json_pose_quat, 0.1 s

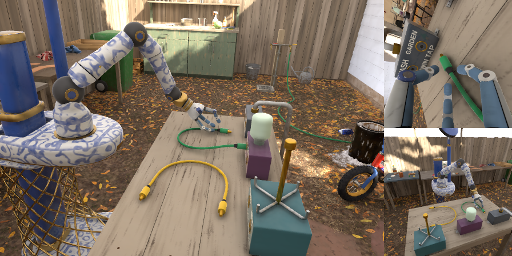R 591 324 38, 82 3 -57, -57 -2 -82, 42, tips 0 -29 146, 25 15 147, -25 14 147. Base. Camera 688 -895 607, -15 89 -44, 98 18 3
{"arm": {"position": [0.591, 0.324, 0.038], "rotation": [0.334, -0.639, 0.615, -0.319], "gripper": 0.042, "thumb": [0.000, -0.029, 0.146], "index": [0.025, 0.015, 0.147], "middle": [-0.025, 0.014, 0.147]}, "base": [0.000, 0.000, 0.000]}

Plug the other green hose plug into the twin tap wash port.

{"arm": {"position": [0.605, 0.329, 0.027], "rotation": [0.321, -0.614, 0.640, -0.332], "gripper": 0.034, "thumb": [0.000, -0.025, 0.146], "index": [0.021, 0.012, 0.147], "middle": [-0.021, 0.012, 0.147]}}
